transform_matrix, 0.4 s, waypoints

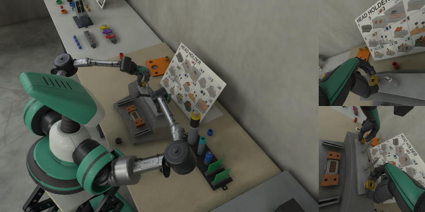R 527 -82 164, 0 -2 -100, 82 58 -1, 27, tips 16 27 124, 24 68 126, 7 70 125, -10 40 65, -22 39 59. L 603 114 165, 2 -2 -100, -98 -17 -1, 28, tips 14 -24 125, 24 -67 125, 7 -67 125, -10 -40 65, -21 -39 59. Base. Camera -130 -701 1168, 49 46 -74, 68 -73 -1
right matrix: -0.576 0.818 -0.004 0.527 0.817 0.576 -0.019 -0.082 -0.013 -0.014 -1.000 0.164; gripper: 0.027; thumb: 0.016 0.027 0.124; index: 0.024 0.068 0.126; middle: 0.007 0.070 0.125; ring: -0.010 0.040 0.065; little: -0.022 0.039 0.059
left matrix: 0.174 -0.985 0.015 0.603 -0.984 -0.175 -0.017 0.114 0.019 -0.012 -1.000 0.165; gripper: 0.028; thumb: 0.014 -0.024 0.125; index: 0.024 -0.067 0.125; middle: 0.007 -0.067 0.125; ring: -0.010 -0.040 0.065; little: -0.021 -0.039 0.059
base: 0.000 0.000 0.000

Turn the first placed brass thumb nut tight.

right matrix: -0.706 0.708 0.010 0.528 0.708 0.706 -0.002 -0.082 -0.009 0.005 -1.000 0.165; gripper: 0.009; thumb: 0.018 0.054 0.114; index: 0.022 0.054 0.121; middle: 0.005 0.056 0.120; ring: -0.010 0.040 0.063; little: -0.021 0.039 0.056
left matrix: 0.338 -0.941 0.008 0.603 -0.941 -0.338 -0.006 0.114 0.009 -0.005 -1.000 0.166; gripper: 0.009; thumb: 0.018 -0.055 0.114; index: 0.022 -0.055 0.122; middle: 0.006 -0.054 0.120; ring: -0.010 -0.040 0.063; little: -0.020 -0.039 0.056
